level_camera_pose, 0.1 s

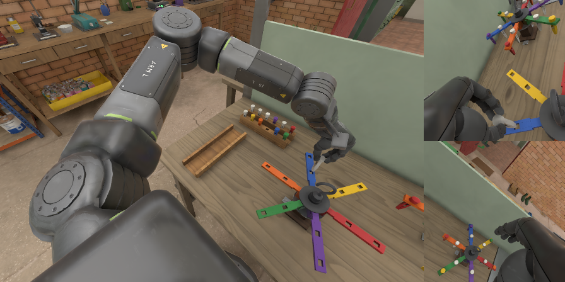R 494 79 11, 0 100 0, 71 0 71, 96, tips 15 -12 123, 21 106 124, 4 106 125, -13 107 122, -28 104 102. L 307 401 283, 0 100 -1, -100 0 -1, 10, tips 15 -32 124, 24 -57 125, 6 -58 126, -10 -42 56, -22 -42 51. Base. Head 45 48. Camera 588, -1 75 66, 100 2 0
R624520253500600500571500571096t500500500i500500500m500500500r500500500l500500500 L577600321500600499400500499010t500500500i500500500m500500500r500500500l500500500 B500500500 E500500

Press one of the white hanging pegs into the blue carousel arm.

R623520253 L577602321500600499400500499000t500487496i499506498m500507497r500499499 E499500
